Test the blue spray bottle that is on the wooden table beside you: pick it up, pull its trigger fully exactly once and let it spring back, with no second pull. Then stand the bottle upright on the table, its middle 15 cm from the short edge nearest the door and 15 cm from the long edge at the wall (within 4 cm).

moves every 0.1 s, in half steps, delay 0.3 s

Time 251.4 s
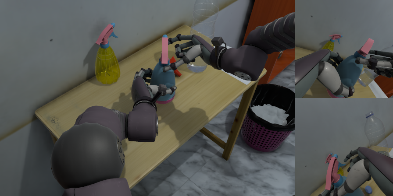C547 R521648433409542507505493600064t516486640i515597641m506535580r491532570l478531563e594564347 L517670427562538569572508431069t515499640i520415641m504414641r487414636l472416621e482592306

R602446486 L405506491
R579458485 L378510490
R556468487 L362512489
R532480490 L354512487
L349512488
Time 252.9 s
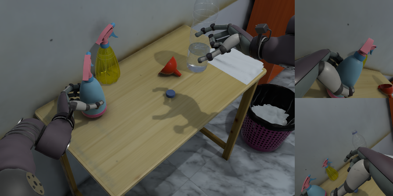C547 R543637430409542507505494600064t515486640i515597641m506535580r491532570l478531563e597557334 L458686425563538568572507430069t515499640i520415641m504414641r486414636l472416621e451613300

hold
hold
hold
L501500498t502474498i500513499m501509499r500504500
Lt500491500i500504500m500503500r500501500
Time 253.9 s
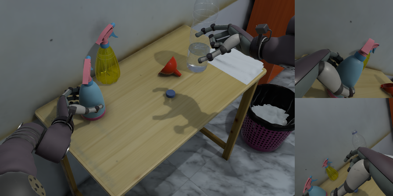C547 R544637430409542507505494600064t515486640i515597641m506535580r491532570l478531563e597557334 L458688425562538568572507431074t515502640i521414641m504412641r486413636l472416621e450614300

Lt500504500i500497500m500499500
L499496498t500506500i500494500m500495500r501494500l500491500
L497496495t500507500i500490500m500491500r500490500l500486498
L494496492t500507499l500490498
L487494482t500504499l500497499
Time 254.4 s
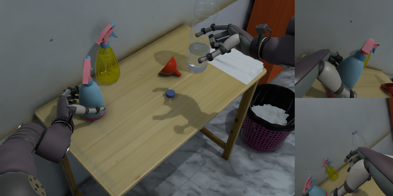C547 R544637430409542507505494600064t515486640i515597641m506535580r491532570l478531563e597557334 L458689425562538568572507431093t515512640i521404641m504404641r487404636l472402621e450615300

L477492471
L462486452l500498499
L448478435
L435468423
L431458416
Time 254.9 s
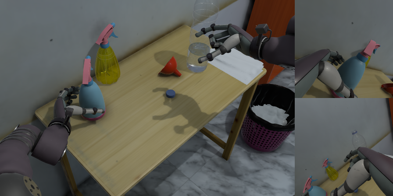C547 R544637430409542507505494600064t515486640i515597641m506535580r491532570l478531563e597557334 L455688422562538568572507431110t515520639i521395641m504396641r487395636l472395621e449613299

L432452418
L439448424
L454456443
L466466459
L482480476
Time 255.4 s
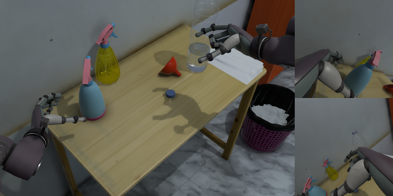C547 R544637430409542507505494600064t515486640i515597641m506535580r491532570l478531563e597557334 L441680407562538569572507431110t515520639i521395641m504396641r487395636l472394621e442602287

L491488487
hold
hold
hold
hold
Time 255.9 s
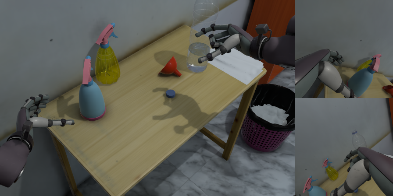C547 R544637430409542507505494600064t515486640i515597641m506535580r491532570l478531563e597557334 L436676402562538568572507431110t515520639i521395641m504396641r487395636l472394621e441598283

hold
hold
hold
hold
hold
